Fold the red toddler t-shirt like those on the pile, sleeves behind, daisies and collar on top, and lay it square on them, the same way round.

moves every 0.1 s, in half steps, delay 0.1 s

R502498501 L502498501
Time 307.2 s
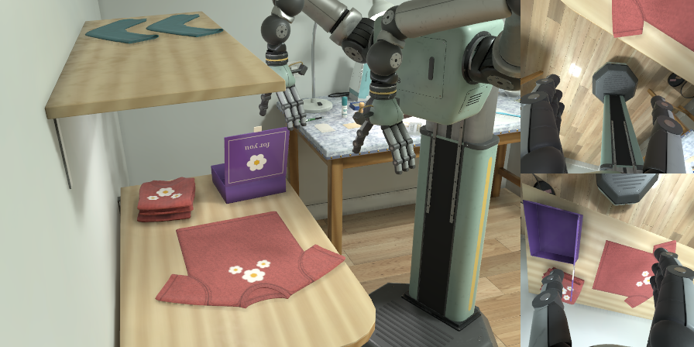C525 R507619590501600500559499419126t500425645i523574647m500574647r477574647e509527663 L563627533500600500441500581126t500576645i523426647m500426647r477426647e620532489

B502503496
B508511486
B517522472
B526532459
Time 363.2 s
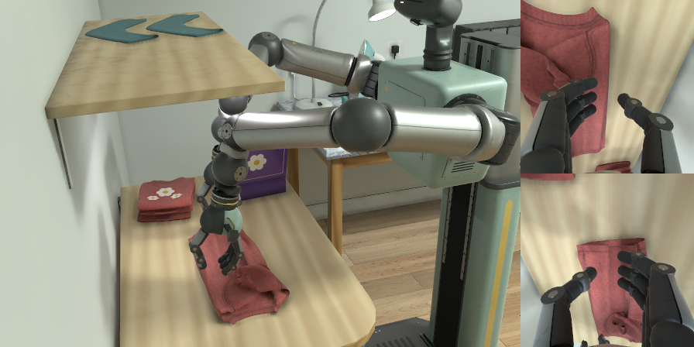C525 R462672556483598496595518525030t500475645i523523647m500523646r477522647e501579624 L462670495476597494406476475030t500525645i523477647m500477646r477477646e538581459

R502500501e501514496 Le500514506
Re501510496 Le498512506
L502500501
hold
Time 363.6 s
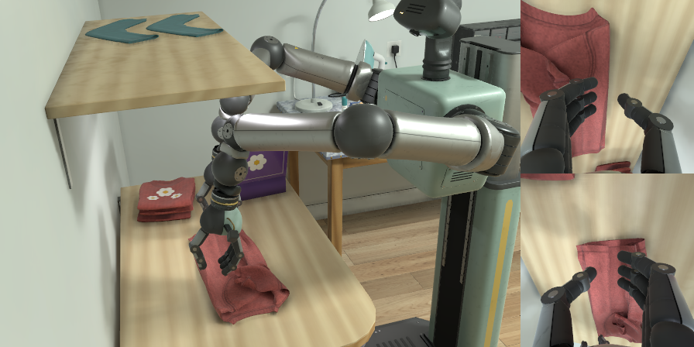C525 R462672556483598496595518525030t500475645i523523647m500523646r477522647e502581624 L462670495476597494406476475030t500525645i523477647m500477646r477477646e539584459

hold
hold
R509498504500506500500 L505500504501494498500t500501500i500498500m500499500r500499500
R519498507499512497500e504494501 L509498510503488499500t500503500i500496500m500497500r500497500
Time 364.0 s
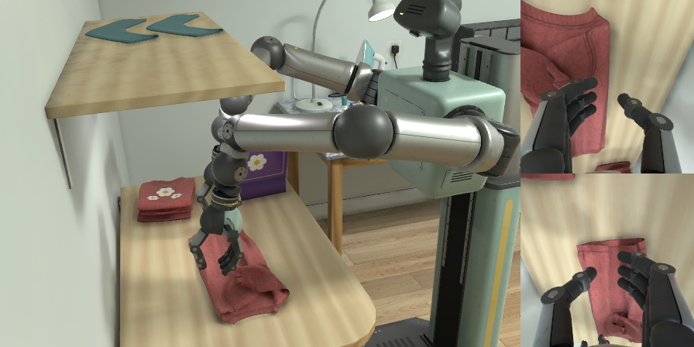C525 R462672556483598496595517525030t500475645i523523647m500523646r477522647e502581624 L462670495477597494406476475030t500525645i523477647m500477646r477477646e539584459

R524496509499514497500e507484503 L512498513503484499500i500497500e497496514
R530496512499518497500e507488505 L515498512503482497500e497486518
R534496513499520497500e503496508 L516496515503480497500e495490517
R535498514499522497500e505490509 L517500517503478497500e492500516
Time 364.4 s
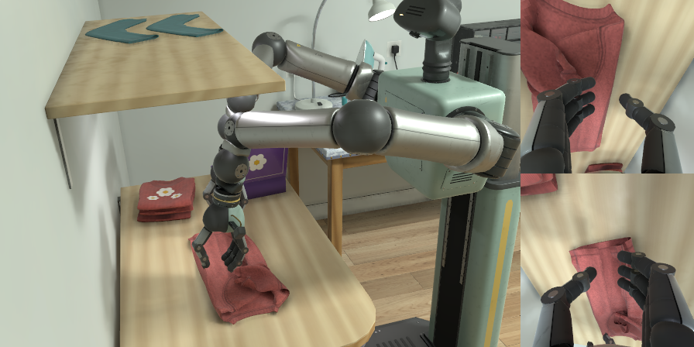C525 R467672558484599497598516512030t500475645i523523647m500523646r477522647e504579625 L465670497479598494410479462035t500527645i523474647m500474646r477474646e539582461

R538496513499526497500e509482506 L516500519503474497500e493496519
R541494516498528495500e507488509 L518498520504472495500e494490521
R543494517498528495500e505496515 L520496521504472495500e495494519
R545496518498528495500e506490511 L522498521504472495500e495494517
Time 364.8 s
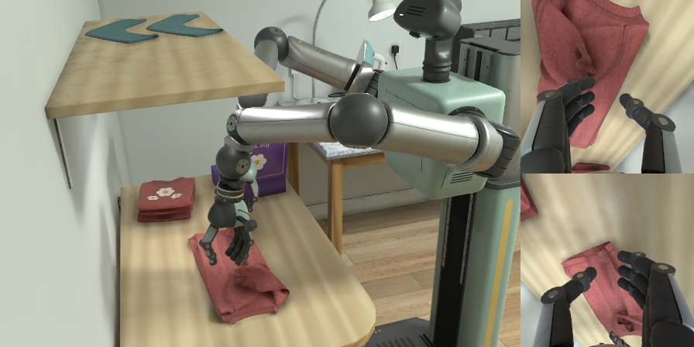C525 R476671561487599499599513492030t500475645i523523647m500523646r477522647e505576628 L468670502484598493419483444036t500527645i523474647m500474646r477474646e538580465

R547496518498530495500e512482509 L522500521506470496500e495492517
R547494518498532495500e510486513 L522498521506468496500e493496517
R549496517498530495500 L522498521504468495500e494500515
R547496516498530495500 L521498523504468495500e494500515
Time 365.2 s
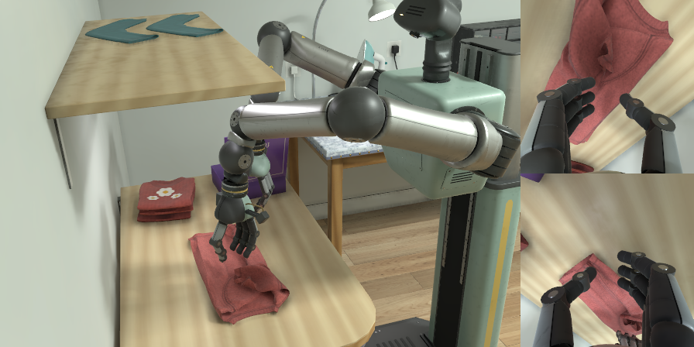C525 R486670565490600500595509470030t500475645i523523647m500523646r477522647e508572632 L473670507489599494434488426036t500527645i523474647m500474646r477474646e537578468

R547496518500532496500 L520498525506470496500e496494516
R547494518500530496500e508492514 L521498523506470496500e497496512
R545494516498530495500e514482514 L522498520504470495500e497496512
R544496515498528495500e513488516 L521500519504472495500e499494513
